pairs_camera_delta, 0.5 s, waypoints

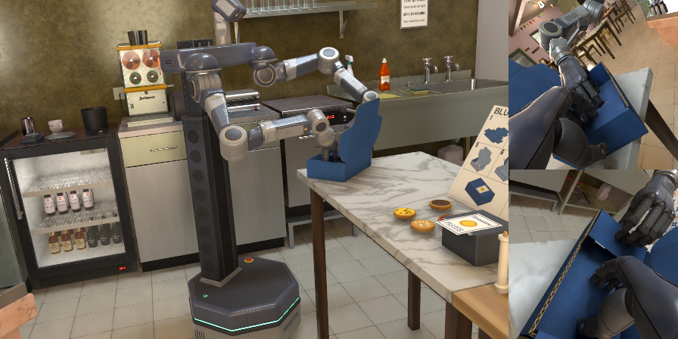R 294 1 1702, 9 96 28, 63 -27 73, 57, tips 15 11 125, 21 83 126, 4 84 126, -13 83 121, -27 85 109. L 379 -84 1804, -11 99 2, 60 5 80, 41, tips 15 -19 124, 21 -75 125, 4 -76 125, -13 -75 122, -28 -77 109. Base. Camera 1335, -8 -96 -28

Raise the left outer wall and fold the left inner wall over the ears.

R: position x=+1 y=+10 z=+3 rotation rx=-0.1 ry=-0.1 rz=+0.4 grip=-3 thumb thumb_x=+0 thumb_y=+4 thumb_z=+0 index index_x=+0 index_y=-1 index_z=-1 middle middle_x=+0 middle_y=+2 middle_z=+2 ring ring_x=+0 ring_y=+0 ring_z=+0 little little_x=+0 little_y=+0 little_z=+0 | L: position x=+1 y=+15 z=+1 rotation rx=+7.9 ry=+0.5 rz=-5.9 grip=-9 thumb thumb_x=+0 thumb_y=-6 thumb_z=+0 index index_x=+0 index_y=+5 index_z=+0 middle middle_x=+0 middle_y=+0 middle_z=+0 ring ring_x=+0 ring_y=+8 ring_z=+0 little little_x=+0 little_y=+7 little_z=+0 | base forward=+0 left=+0 turn_left=+0.0
